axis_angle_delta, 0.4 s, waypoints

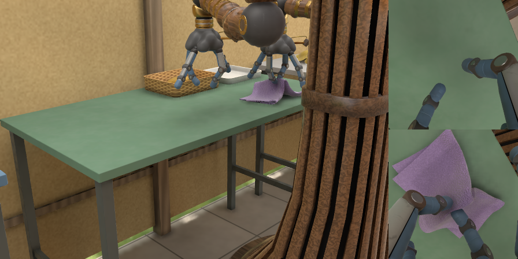R 368 -255 70, 0 0 -100, -9 100 0, 4, tips 0 -15 176, 115 0 177, 0 9 173, -126 0 173. L 392 107 121, 0 0 -100, -98 -19 0, 45, tips 0 32 179, 146 0 157, 0 -32 179, -146 0 158. Base. Camera -675 1120 459, 70 -63 -33, -67 -74 -2

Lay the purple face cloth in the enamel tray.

right position: 2.5 -2.4 5.3; rotation: 0.08 -0.23 -0.97 20.0; gripper: 0.0; thumb: 0.0 1.5 -1.0; index: 0.1 0.0 0.0; middle: 0.0 -1.9 -1.3; ring: -0.3 0.0 -0.2
left position: 0.0 0.0 0.0; thumb: 0.0 0.0 0.0; index: 0.0 0.0 0.0; middle: 0.0 0.0 0.1; ring: 0.0 0.0 0.0
base: 0.0 0.0 0.0
